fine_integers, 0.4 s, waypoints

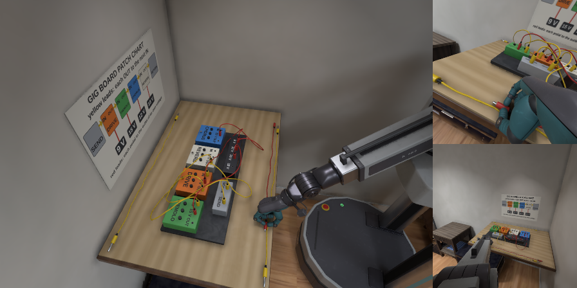R 533 362 9, -5 34 -94, 99 14 0, 0, tips 19 37 105, 20 56 103, 7 31 73, -8 28 66, -17 30 58. Base. Camera 548 820 902, 25 -64 -72, -94 -35 -1
53311,36235,868,-18751,-21608,-3315,0,1868,3663,10459,2003,5613,10319,653,3130,7266,-765,2823,6572,-1657,3043,5758,0,0,0

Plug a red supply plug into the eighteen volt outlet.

55361,36456,1368,-18715,-21688,-3407,0,1867,4315,10098,2102,4915,9922,655,3249,6980,-776,2852,6329,-1586,3056,5768,-22,-34,1
